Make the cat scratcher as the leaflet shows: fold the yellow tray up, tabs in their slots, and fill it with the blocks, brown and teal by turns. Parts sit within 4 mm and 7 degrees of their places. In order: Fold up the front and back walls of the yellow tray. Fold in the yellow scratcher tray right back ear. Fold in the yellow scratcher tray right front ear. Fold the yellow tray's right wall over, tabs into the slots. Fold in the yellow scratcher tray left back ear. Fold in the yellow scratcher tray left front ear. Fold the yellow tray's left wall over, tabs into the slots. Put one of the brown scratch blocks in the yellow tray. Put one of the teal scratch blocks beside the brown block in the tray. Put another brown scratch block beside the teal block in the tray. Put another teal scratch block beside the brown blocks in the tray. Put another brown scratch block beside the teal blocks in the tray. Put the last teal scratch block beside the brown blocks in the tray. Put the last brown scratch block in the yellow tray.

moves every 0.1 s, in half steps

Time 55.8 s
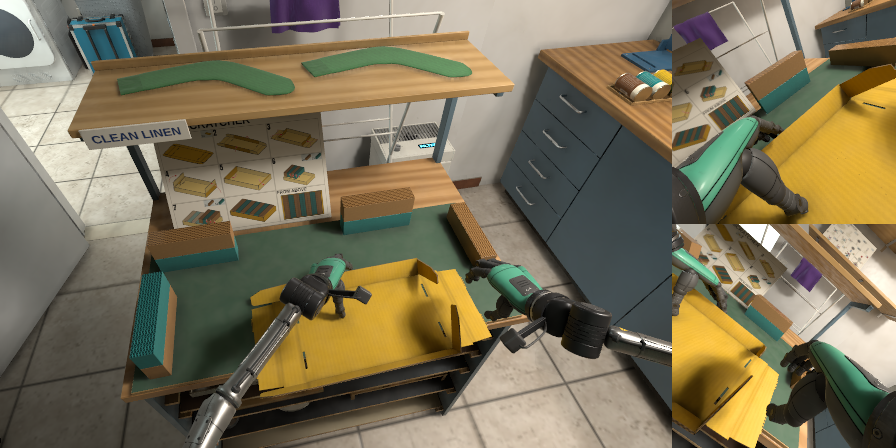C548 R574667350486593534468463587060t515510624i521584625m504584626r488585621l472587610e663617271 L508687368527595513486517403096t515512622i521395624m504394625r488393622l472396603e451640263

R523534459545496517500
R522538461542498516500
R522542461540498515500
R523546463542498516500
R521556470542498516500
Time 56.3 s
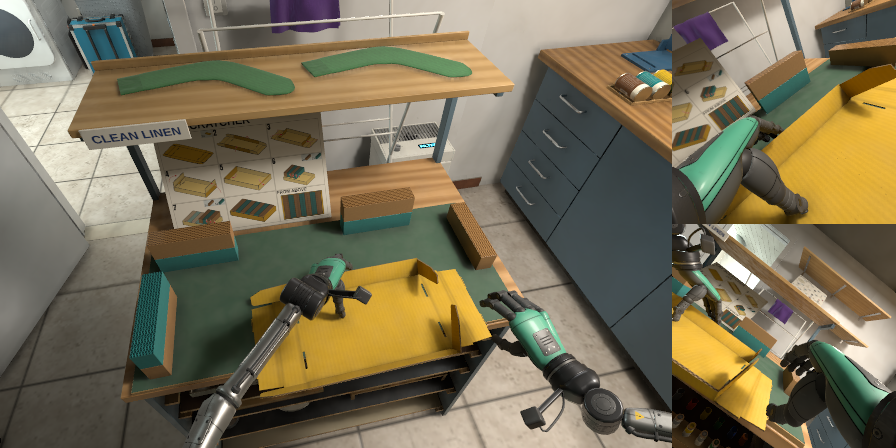C548 R579675340474571565474430566060t515510624i521584625m504584626r488585621l472587610e668621260 L508687368527595513486518403096t515511622i521395624m504394625r488393622l472396603e451640263

R513566481541498516500
R506572495535498515500
R500562504527498512500e468552537
R498534505
R498510505
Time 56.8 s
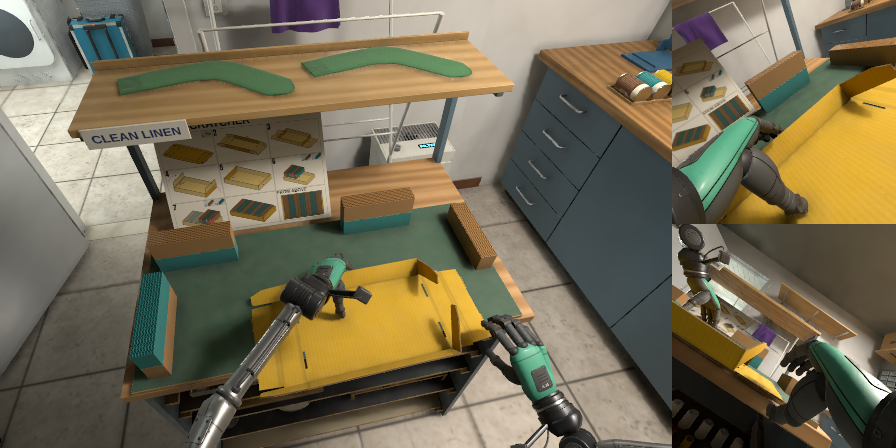C548 R581688338466548581481412544060t515510624i521584625m504584626r488585621l472587610e663633266 L508687368527595513486517403096t515512622i521395624m504394625r488393622l472396603e451640263

hold
hold
hold
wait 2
R500500504
hold
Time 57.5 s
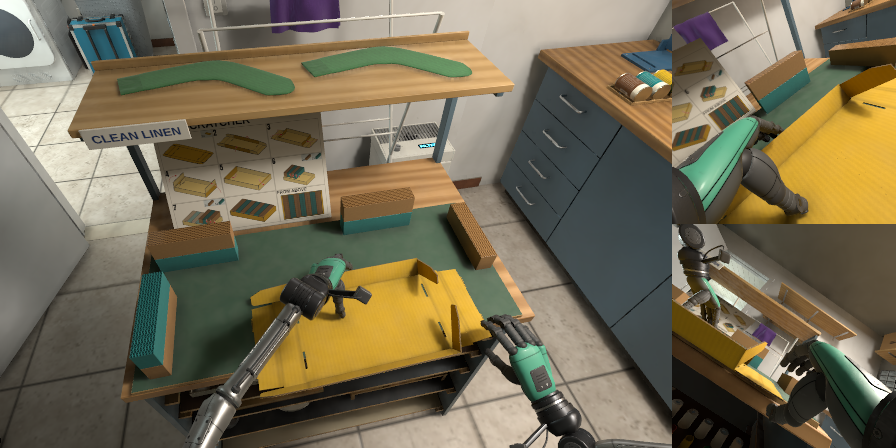C548 R581688338466549581481413545060t515510624i521584625m504584626r488585621l472587610e663633266 L508687368527595513486518403096t515512622i521395624m504394625r488393621l472396603e451640263

hold
R499502503
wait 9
R496502524503500501500 L501516502504504500500
R492502544 L503516501504506500500
R490498549503500501500 L505516502504508500500
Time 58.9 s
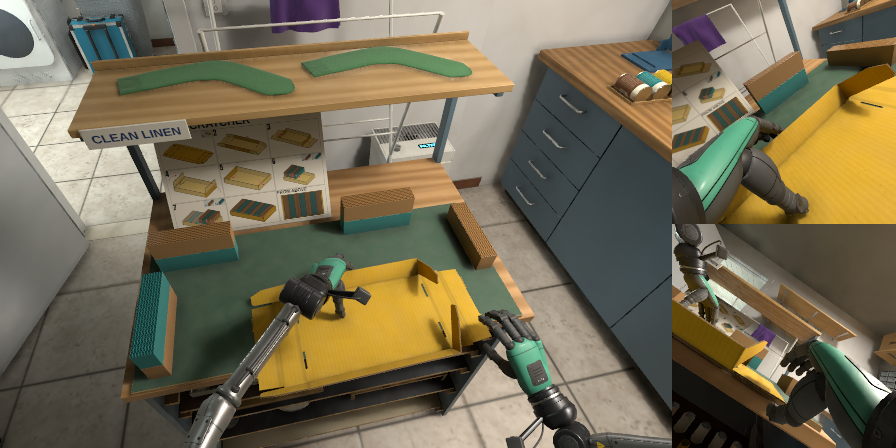C548 R580688342466547581482412543060t515510624i521584625m504584626r488585621l472587610e661634267 L508687368527596513484518403096t516512622i521395624m504394625r488393621l472396603e451640264

R492492539 L507516501504508500500
R498474523 L506516499504510500500
R498456510 L506516499504510500500
R492444502495500498500 L506516499504510500500
R481442502489500496500 L506516499503510503500
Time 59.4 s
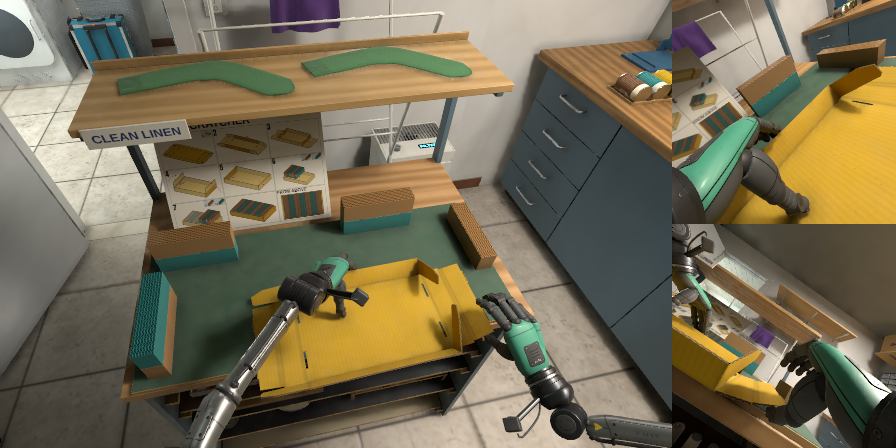C548 R579681347466548581481412544062t515508624i521584625m504584626r488585621l472587610e662631267 L509687368527596511476518405096t517511622i521394624m504394625r488393621l472396603e452639264

R468444502486500493500 L505516497503510501500t498497501e500500500
R457448502483500492500 L505516497504510500500t497497501
R447454500479506492500t500504501 L505516497504510500500t497497501
R443462500474512492500t501505501 L506516495503510501500t496497501i502502501
R452482500474522501500e468508546 L506516495503512501500
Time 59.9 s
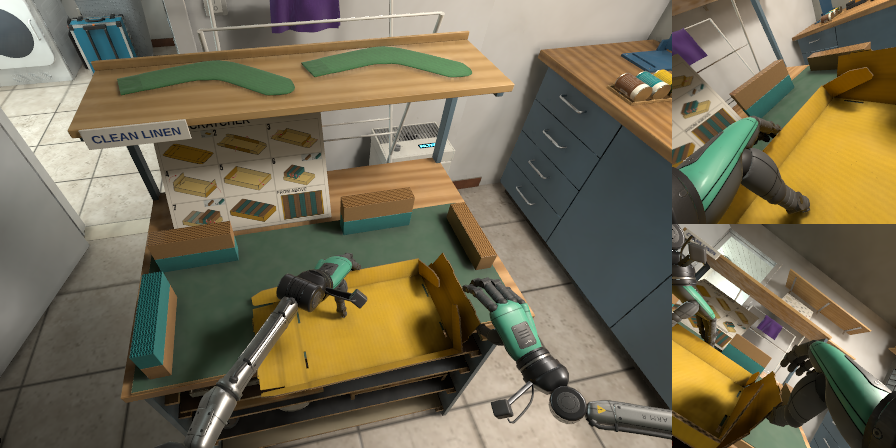C548 R570670347471561574478420557063t514507624i521584625m504584626r488585621l472587610e662628270 L510687368527596510469519407096t518511623i520393624m504394625r488393621l472396603e452638265

R470500503475530512500t502505500 L507516497503512501500t495497500
R495518503474532525500t502505500 L507516497503512501500t495497500i502503501
R513530505470528536500 L506516495503512501500
R527546501467524542500t503502500 L505516496503512501500t494496500i502504501
R531554495467520542500t503499500 L506516495503512501500
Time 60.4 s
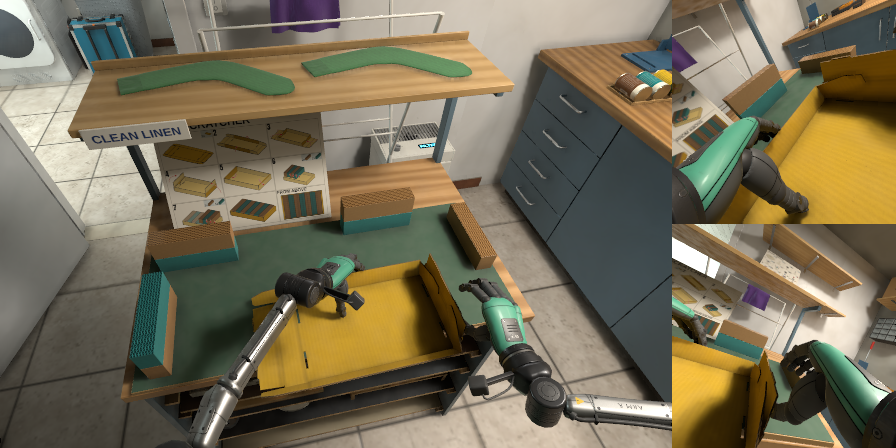C548 R566672347475573564506435576056t514513625i521584625m504584626r488585621l472587610e657631275 L511687368527596509461519410096t516511623i520393624m504394625r488393621l472396603e453639266

R527550472474514530500t502497500 L507516497503512501500i503503501
R516536453485506516500t502496500 L507516497503512501500
R503520444494502505500t502496500 L506516495503512501500i502503502
R489508452t502495500 L506516495503512501500
R467502471e482516517 L505516497504512500500i501503501
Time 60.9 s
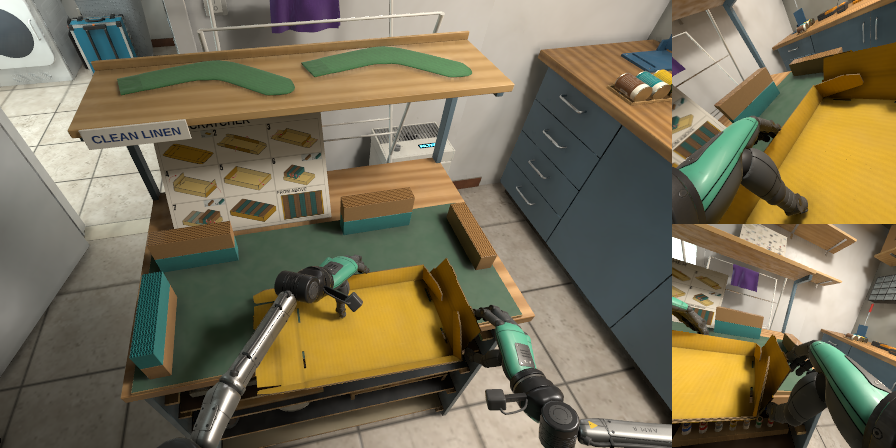C548 R570681336466577554523451584059t516510624i521585625m504584626r488585621l472587610e660632270 L513687367526596507453518414096t515511622i522394624m504394625r488393621l472396603e455639267

R450502492t500498500e467524533 L505516497503512501500
R455500521505496497500t499500500i500499500e467520533
R467498542510492493500 L503516497502504499500
R475498542515490484500 Lt500498501
R477496531516490473500t503504500 L505518496t503499501i502504501
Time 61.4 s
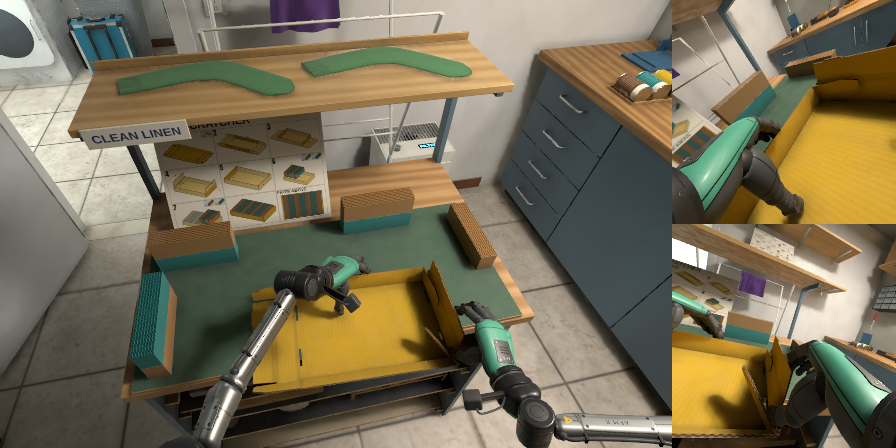C548 R561681340467575557517445582061t516508624i520583625m504584626r488585621l472587610e654636277 L513687367525597507449519416096t510509622i521395624m504394625r488393621l472396603e455639267

R476496511514490458500 Li501505501
R477496506513490448500t500504500 Lt504499501i501505502
R476498505509490443500i501502500e465498534 Lt505499501i501505502
R478498504503490444500t498505500e464492536 Lt506499500i501507502
R478502506496490444500t497505501i502503501e464488536 Lt507499500i502509502
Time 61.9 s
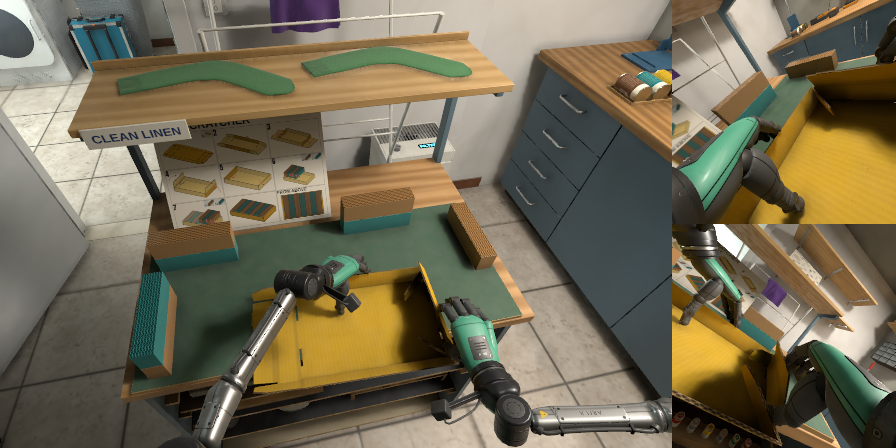C548 R557680341492578562489438577062t518507624i519583625m504584626r488585621l472587610e646637284 L513687367525597507449519416096t511509623i521396625m504394625r488393621l472396603e455639267

R479504507490490445500t496506501 Lt507499500i502508502
R483508510480498447500t495506500i503502500 L504518494t508499501i502508502
R486512513470502454500t495503500i503502500m500499500r500499500l500499500 Li502509503
R498504514452490473500t497506500i502497500m500498500r500495500l500495500 Lt506499501i501510503
R508492516438476494500t499513499i502492500m500496499 L502518495499498498500
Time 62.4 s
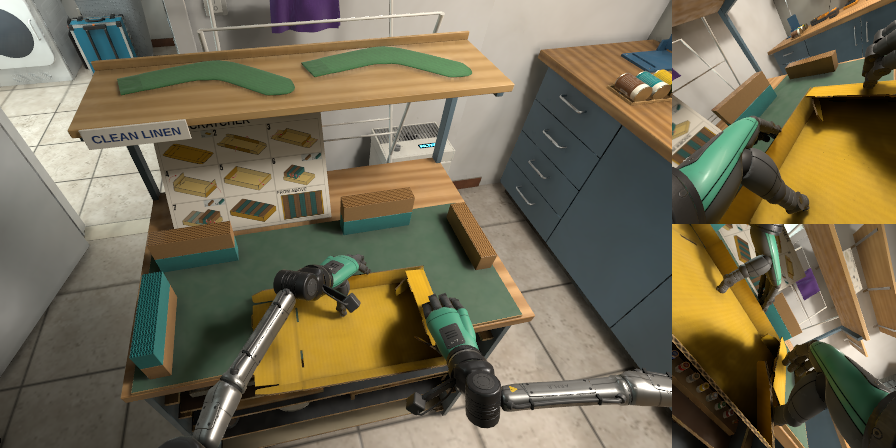C548 R554682342524586546462465586066t517506625i519589625m504584626r488583621l472584610e637634292 L513687367526596507449520416096t518510623i521397625m504394625r488393621l472396603e455639267

R515484517432466505500t499521498i501487500m500495499r500497500 L493520499497480497500t502499500
R516486519435460508500t497526497i502483500m500495499 L486516502497466497500t501498500i502509502
R514492525438452504500t496526497 L486494502498470496500t500498500
R512494532442444503500t497519498m500497500r500497500l500498500 L494466501501488497500t499498501e480480494
R511500533457436502500t498508499i502491500m500498500r500495500l500495500 L501444497503502501500t497501501i500501500
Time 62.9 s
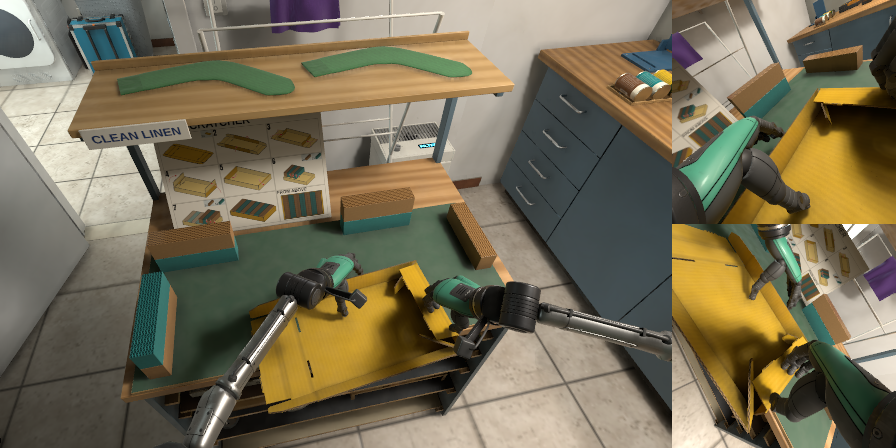C548 R557678345512599507437502578040t517524623i519580625m504578624r488580621l472581610e645623290 L511686367527596509465518408094t519509623i522406627m504394625r488393622l472396603e452637265

R512502532474430501500t498482502i502505501m500507501r500505500l500505500 L509444487501518506500t497503500i499491498
R514506531489426501500i502509501l501505500 L530464460500552520500t497503500i499489497
R512508532496424502500i501511501r500507500l501506500e467506520 L549488433499584531500i499491498
R509510533499426507500i500511500l500503499e462510522 L556504421499600536500
R506514537499430512500i499510499 L551516426499596536500
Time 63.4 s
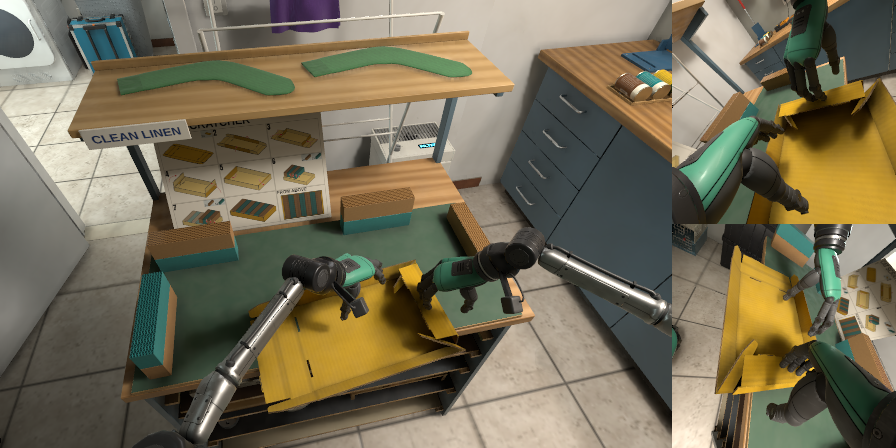C548 R559678353509600498402509519059t515510625i522584626m504584625r488585622l473586610e639624294 L518677356510599501424508436096t515512623i521395624m504394625r488393622l472396603e453632268

R507520534500432524500 L535542451498566525500i500499500
R506524528500438533500 L516560477499532512500
R506520517498462525500i499502500 L503550492
R502514508500484509500i499500500 L499522498
Ri500497501
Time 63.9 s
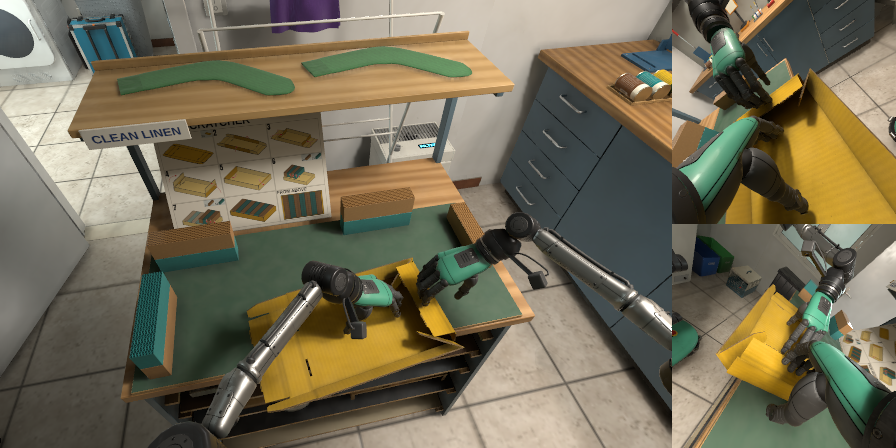C548 R559680358489599498403488478062t515509625i521590625m505583624r488585622l472587609e630630297 L522687349498600500408499462096t515512623i521395624m504394625r488393622l472396603e457635270

Ri500495501m499502502
Ri500494501 L501500502
Ri500494500m499503501
R503512503i500494500m499504501
Ri500494500 L500500504
Ri500494500m498505502
Ri500493500
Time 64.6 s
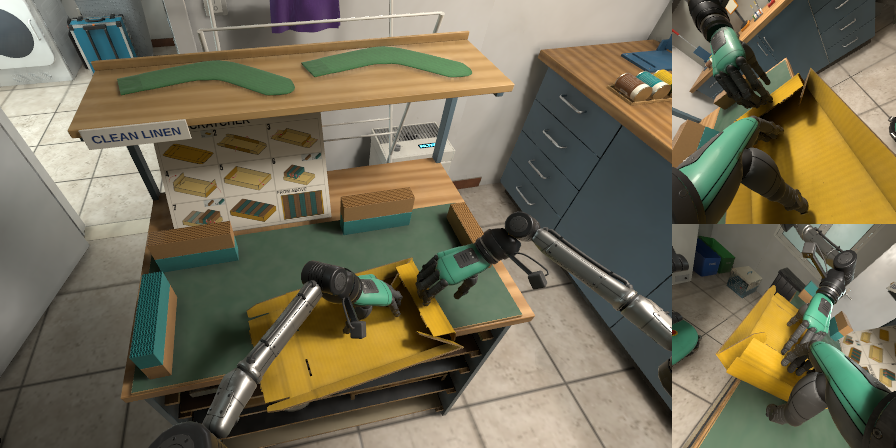C548 R558680358488599498403488478060t515509625i521586625m504583625r488585622l472587609e629630297 L522687349498600500408499462096t515512623i521395624m504394625r488393622l472396603e457635270

hold
Rm499505501
Rm499505501
R502510499500508491500m499506501 L499486503498490501500
R504504494501520484500 L496456506500474500500
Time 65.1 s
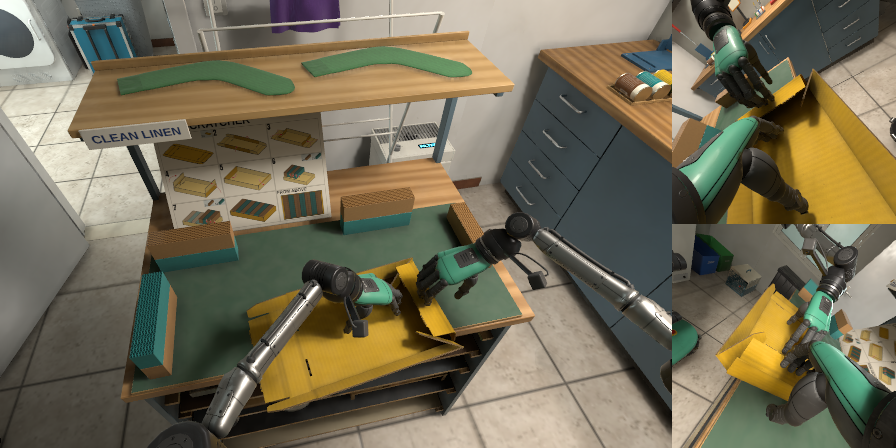C548 R558680358489599498403489479059t515509625i521583625m504584625r488585622l472587609e630630297 L522686349498600499409498460096t515512623i521395624m504394625r488393622l472396603e457635270

R504500489501530478500 L496444520502456495500e475472494
R502498486501534478500 L494458536502442486500e480480494
R502498486501536482500i500499500 L496478553503434479500
R502498486501536488500i500502500 L496490563506428475500
R505500487501534493500i500504500m501500500 L498494567507424472500
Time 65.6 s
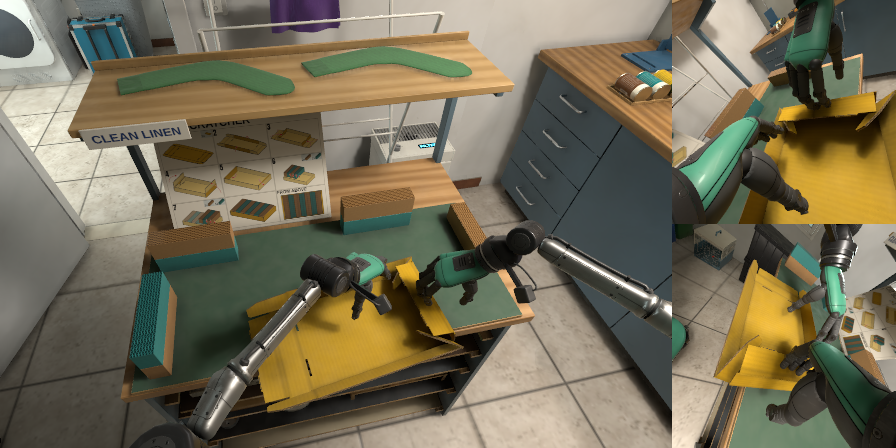C548 R559678355504600500401504510061t515509625i521582625m503589626r488585622l472587609e637626294 L521677361513599505445512417096t515512623i521395624m504394625r488393622l472396603e453631269

R506502484501534497500m501498500e532486483 L498500567509420472500
R506504484500536500500m501497500 L499506560508426474500
R505504482501538502500m501497500 L499512551508436479500
R503506483500538504500i501501500m500497500 L499528536505454487500
R504506485501538506500i501501500 L499550516
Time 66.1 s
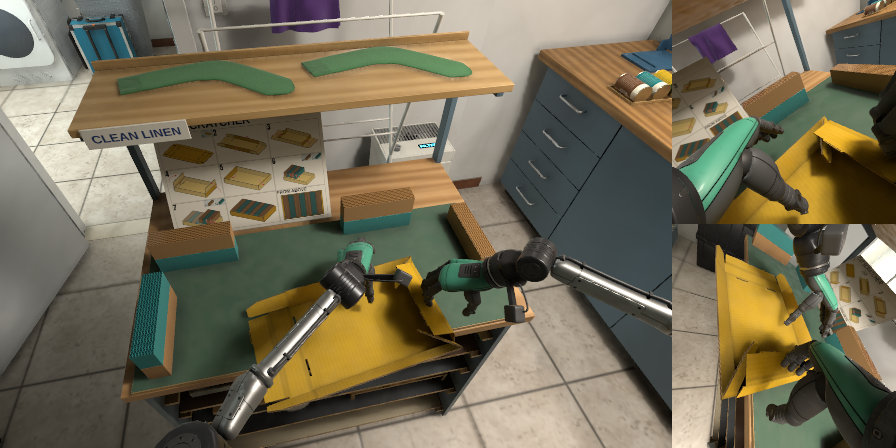C548 R560678351502600500408502540061t515509625i521584625m504585626r488585622l472587609e645623290 L522680374525595520496521402096t515512623i521395624m504394625r488393622l472396603e459636270

R509506482501538513500 L500560504
R518504481506540523500 L500554500
R523504478510540531500 L500534500
R525504477512540532500 L501520497
R523508478512540532500i500498500
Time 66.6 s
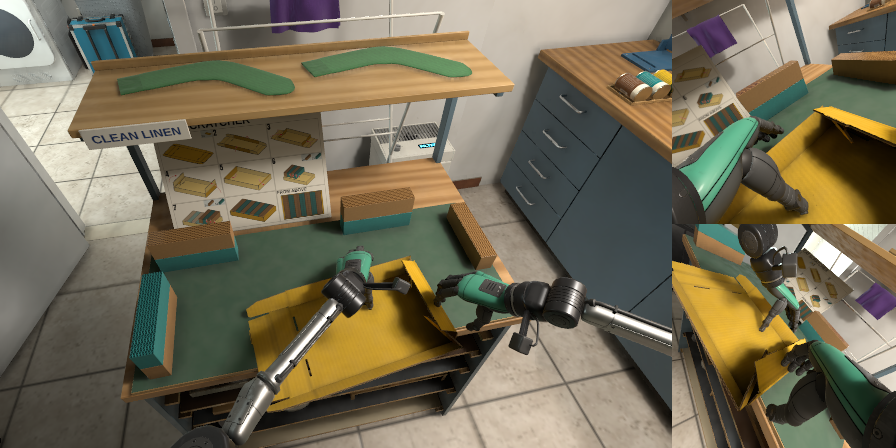C548 R563678347481598511429479568061t515509625i521586625m504584626r488585622l472587609e657624279 L522687374525595519497521402096t514512623i521395624m504394625r488393622l472396603e461640270

R519508480512540530500 L499520498
R519512478511540528500 Lt501500500
R518512476513540527500
R517514475513542527500
R518514476513544527500
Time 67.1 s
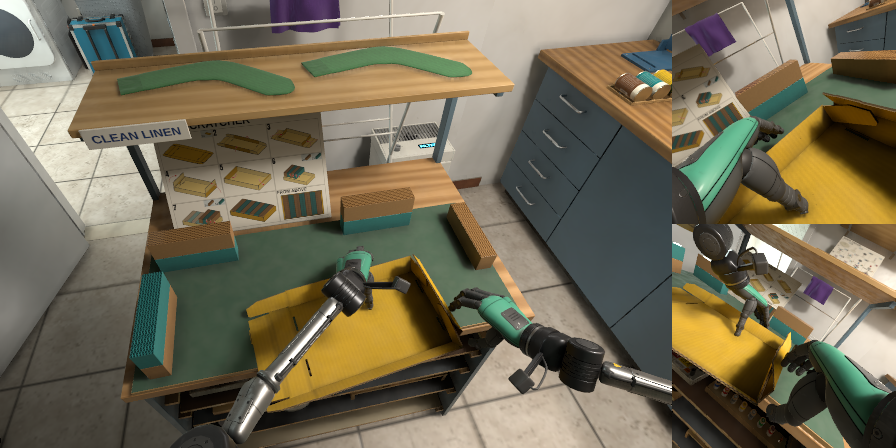C548 R567680341466589531465458583060t515509625i521585625m504584626r488585622l472587609e664628266 L522687374525595519496520402096t515512623i521395624m504394625r488393622l472396603e461640270

R514514478513544527500i501498501 Lt501500500
R513512481511544528500
R501510482504544529500e489538496
R481508482499542531500i500499500e474552510
R473506488498532525500i500499499 L504520498504506500500
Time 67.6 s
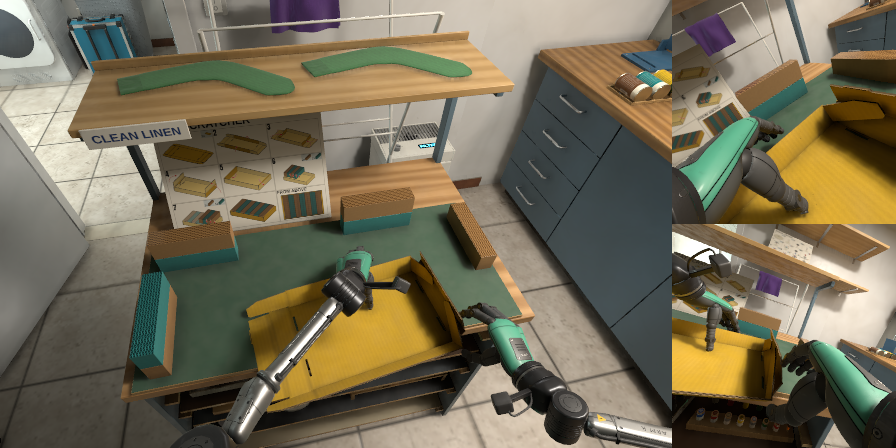C548 R566682337460578549509450586060t515509625i521584626m504584626r488585622l472587609e663637263 L522687374525595519496520402096t515512623i521395624m504394625r488393622l472396603e461639270

R478502499502516510500 L513520499503522503500
R487498510504502498500 L518520496504534505500
R491496515506496495500i500499500 L520518495505538506500
R490494516506496495500 L520518495507538506500t501500500e503492507
R490496516506498495500 L520518495506540504500t500500499
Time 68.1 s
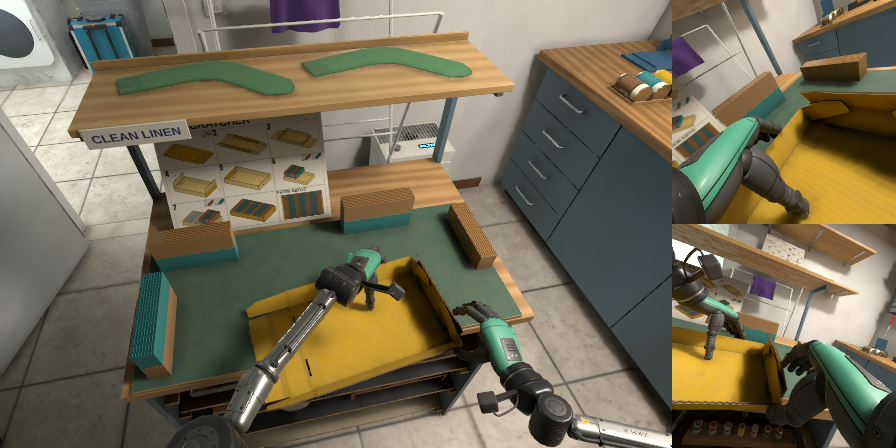C548 R563681339462576553510446584061t514507624i521583625m504584626r488585622l472587609e659642265 L527687373525596513468521408096t517514622i520394624m504394625r488393622l472396603e462636272

R490496516505496496500t501502500i500501500 L520518491506540504500
R490496516506496495500t501503500 L521518488504540505500t498498500
R491496513t502504500 L519518489504534505500t499496501i502502501
Rt502505500i500501500 Lt498494502i503503501
Rt503506500 Lt497492502
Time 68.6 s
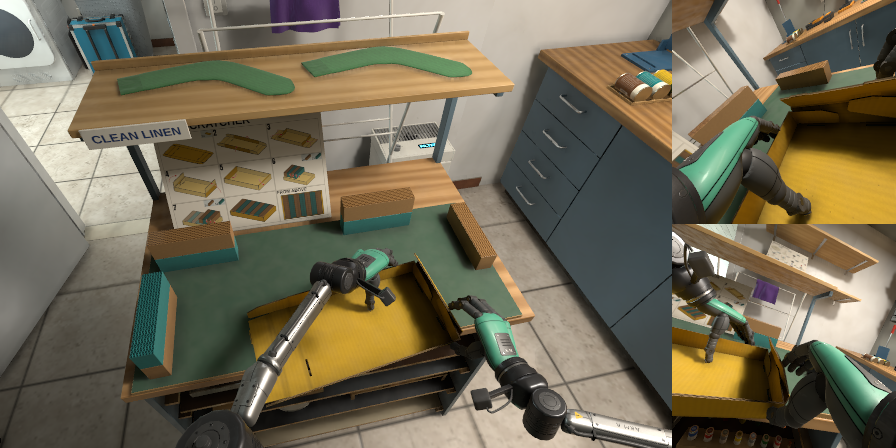C548 R562680341463575555507443582063t513507624i521584625m504584626r488585622l472587609e657644266 L529687372525596509447521418096t519514622i519393624m504394625r488393622l472396603e466636274

L505518496502504499500t496493502i504503502
Rt503506500 Lt495494501
Rt504506500 Lt494495501i504503502
Rt504507500 Lt494494501i504504502
Li504504502
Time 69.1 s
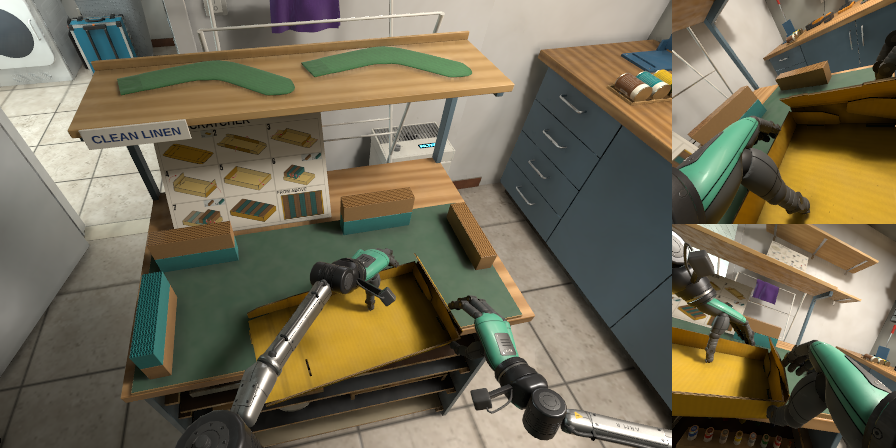C548 R562680341463575555507443582061t514508624i521585625m504584626r488585622l472587609e657644266 L529687372525596509447521418096t517512622i520393624m504394625r488393622l472396603e466636274

Lt494495501
Rt504507500 Lt494495500i504505502
Lt493495500
Rt505507501
Lt493494501
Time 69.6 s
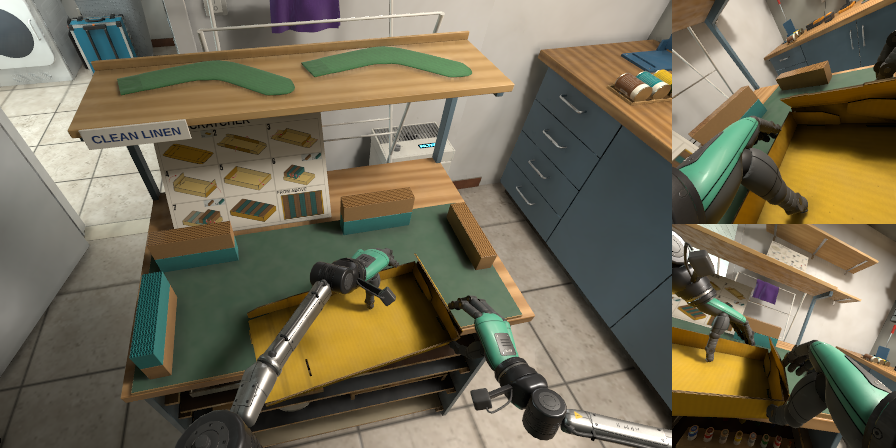C548 R562680341463575555507443582061t515509624i521585625m504584626r488585622l472587609e657644266 L529687372525596509447521418096t515511622i521393624m504394625r488393622l472396603e466636274

Li503505502
Rt504507500
Li503505502
Ri500499501 Lt496495501
R497500508t504506500 Lt496496501
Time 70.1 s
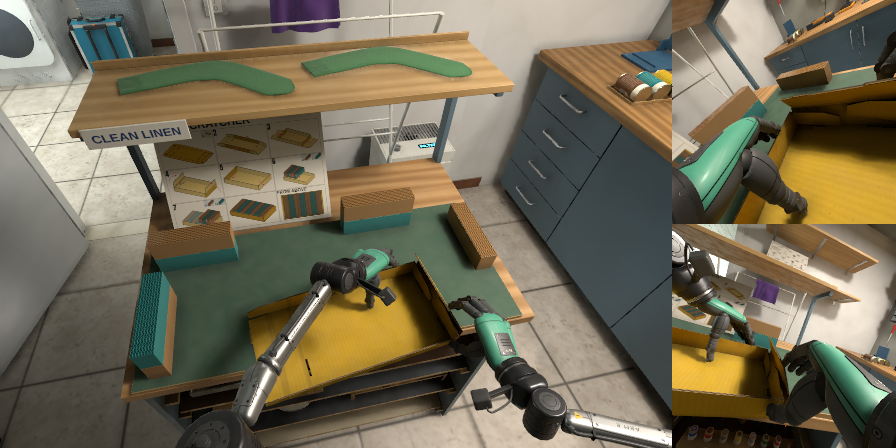C548 R562680341463575555507443582060t515510625i521585626m504584626r488585622l472587609e657644266 L529687372525596509447522418096t514511623i521394624m504394625r488393622l472396603e466636274

R496500511 Lt496496500
R494500511i500499500
R492500510502500495500
R485498507510496478500 L505520496
R479498503515492462500 Lt496496501
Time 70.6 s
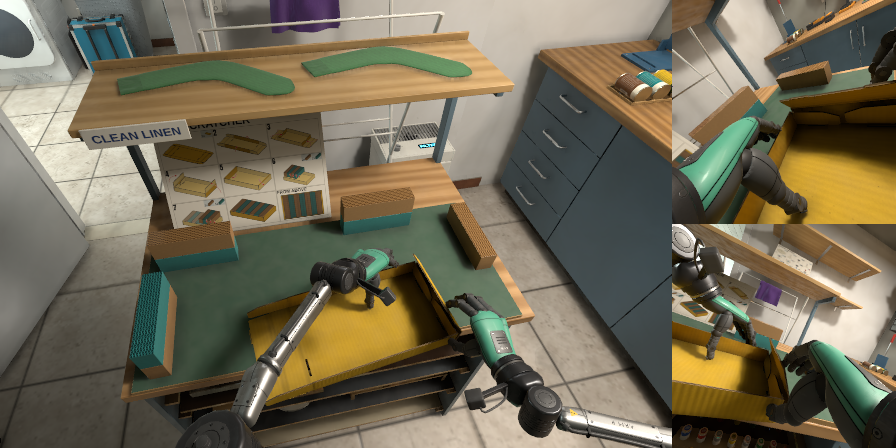C548 R560680342469576557499440580059t515510625i521584626m504584626r488585622l472587609e656645268 L529687372525596509447522418096t514511622i521394624m504394625r488393622l472396603e466636274

R477498502516490453500 Li503506502
R477500502512490450500i501501499e476506529 Lt497495501
R478502504507492448500e471504533
R478506506500492447500e466504536 Lt497496501
R478508506494494448500e460504538
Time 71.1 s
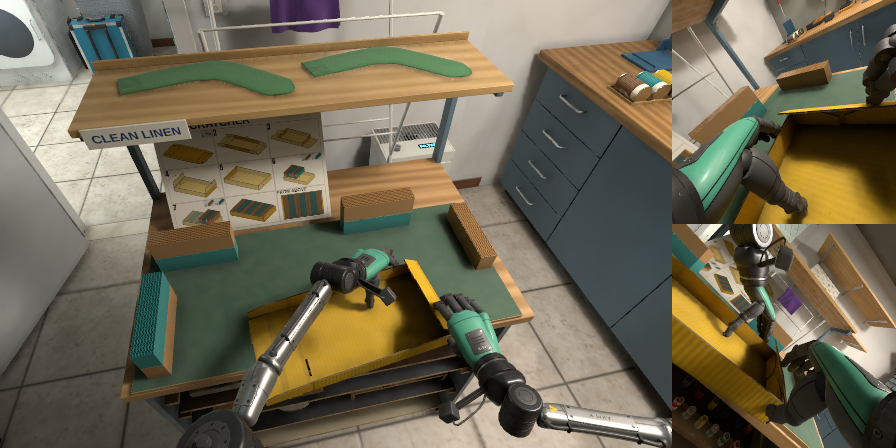C548 R557680342499580560466443575060t516509625i521584625m504584626r488585622l472587609e650646274 L529687372525596509447521418096t514511623i521395624m504394625r488393622l472396603e466636274

R480510509486496451500 Li503504502
R484512512477498460500t503506499 Lt498496500
R488512512472500473500
R493510510480500485500t502507500 Lt498496500
Rt502507500i501499501 Lt496496501
